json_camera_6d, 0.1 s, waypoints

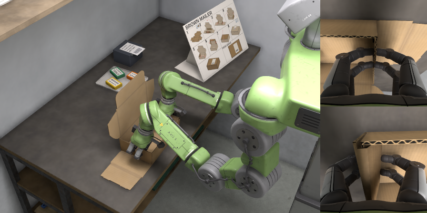R 20 86 1718, -8 74 66, -50 55 -67, 26, tips 18 -20 129, 18 22 129, -18 21 129, -18 -19 129. L -90 182 1557, -23 63 74, -51 57 -64, 0, tips 18 9 130, 18 -5 131, -18 -6 133, -18 8 133. Base. Camera 1202, 0 -75 -66
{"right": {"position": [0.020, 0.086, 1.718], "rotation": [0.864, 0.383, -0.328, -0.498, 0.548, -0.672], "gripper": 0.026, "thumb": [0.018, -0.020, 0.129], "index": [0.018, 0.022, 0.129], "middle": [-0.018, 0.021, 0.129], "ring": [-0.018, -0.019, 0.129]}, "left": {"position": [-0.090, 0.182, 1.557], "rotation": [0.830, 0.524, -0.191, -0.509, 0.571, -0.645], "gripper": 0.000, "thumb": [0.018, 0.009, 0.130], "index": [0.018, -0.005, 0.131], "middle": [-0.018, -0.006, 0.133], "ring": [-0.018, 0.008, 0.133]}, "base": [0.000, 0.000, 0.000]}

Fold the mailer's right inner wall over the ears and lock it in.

{"right": {"position": [0.020, 0.086, 1.719], "rotation": [0.864, 0.381, -0.328, -0.498, 0.552, -0.669], "gripper": 0.008, "thumb": [0.018, -0.017, 0.128], "index": [0.018, 0.016, 0.127], "middle": [-0.018, 0.013, 0.126], "ring": [-0.018, -0.012, 0.126]}, "left": {"position": [-0.089, 0.183, 1.558], "rotation": [0.831, 0.523, -0.192, -0.509, 0.574, -0.641], "gripper": 0.000, "thumb": [0.018, -0.004, 0.122], "index": [0.018, 0.015, 0.115], "middle": [-0.018, 0.004, 0.128], "ring": [-0.018, -0.003, 0.128]}, "base": [0.000, 0.000, 0.000]}
